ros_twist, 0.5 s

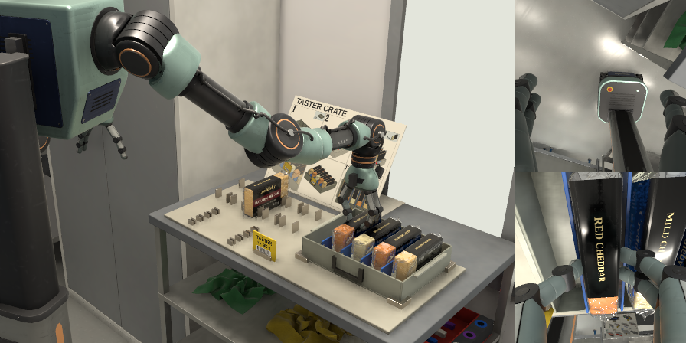R 476 -578 107, -9 0 -100, -39 -92 4, 34, tips 0 -25 145, 12 26 147, -12 26 147. L 524 213 160, -1 1 -100, 0 -100 -1, 126, tips 0 75 145, 12 -74 147, -12 -74 147. Base. Camera -911 -841 843, 86 33 -40, 36 -93 1

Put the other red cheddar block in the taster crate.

right_twist: {linear: {x: -0.001, y: 0.000, z: -0.011}, angular: {x: 0.00, y: 0.00, z: 0.00}}
right_gripper: {position: 0.020}
right_thumb: {thumb_x: 0.000, thumb_y: -0.046, thumb_z: 0.021}
right_index: {index_x: 0.000, index_y: 0.039, index_z: 0.013}
right_middle: {middle_x: 0.000, middle_y: 0.039, middle_z: 0.013}
left_twist: {linear: {x: 0.000, y: 0.000, z: 0.000}, angular: {x: 0.00, y: 0.00, z: 0.00}}
left_gripper: {position: 0.126}
left_thumb: {thumb_x: 0.000, thumb_y: 0.000, thumb_z: 0.000}
left_index: {index_x: 0.000, index_y: 0.000, index_z: 0.000}
left_middle: {middle_x: 0.000, middle_y: 0.000, middle_z: 0.000}
cmd_vel: {linear: {x: 0.000, y: 0.000}, angular: {z: 0.000}}
